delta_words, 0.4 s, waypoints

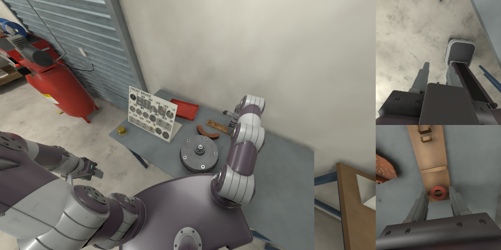R 330 807 547, -3 100 0, 51 1 86, 47. L -430 606 151, 0 100 1, 98 0 19, 40. Base. Camera 842, 0 81 59, 100 0 0

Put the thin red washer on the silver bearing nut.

R down 7 tipleft 1 L right 0 B500500500
